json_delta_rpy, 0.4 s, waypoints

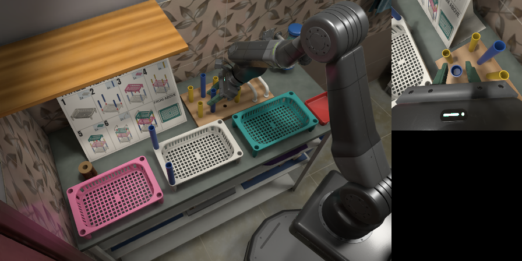R 656 -55 108, 47 42 -78, 67 -74 0, 41. Camera 189 515 1000, 38 -40 -83, -74 -67 -2

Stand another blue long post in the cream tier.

{"arm": {"position": {"x": 0.0, "y": 0.1, "z": 2.6}, "grip": 0.01}}
